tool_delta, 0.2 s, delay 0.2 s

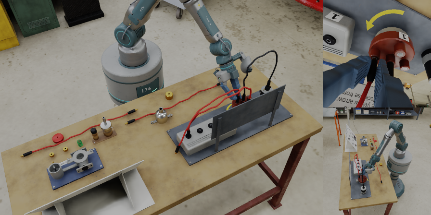R 292 1085 1052, 33 84 -44, 83 -3 56, 12. Base. Camera 1212, -4 73 68, 100 6 0

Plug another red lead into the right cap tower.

R495500492500502500488 B500500500
